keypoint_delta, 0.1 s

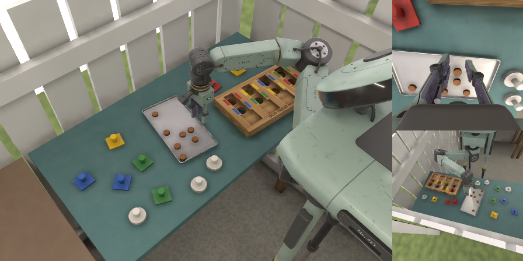R 14 934 827, 0 100 1, 61 0 -79, 32. Base. Camera 996, 0 78 63, 100 0 0

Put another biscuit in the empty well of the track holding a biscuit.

R477508482499500500498500499 B500500500
